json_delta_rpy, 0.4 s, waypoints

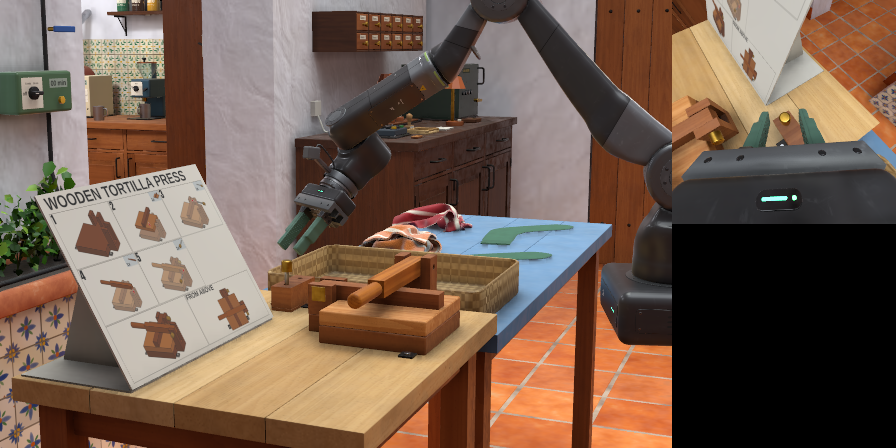R 728 5 118, 54 48 -69, 68 -73 3, 42. Base. Camera 424 1796 468, 12 -98 -17, -99 -12 0

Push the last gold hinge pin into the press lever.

{"arm": {"position": {"x": 7.4, "y": 6.8, "z": -27.1}, "rotation": {"roll": 0.0, "pitch": 0.1, "yaw": 0.5}}, "base": {"forward": 0.1, "left": 0.0, "turn_left": 0.0}}
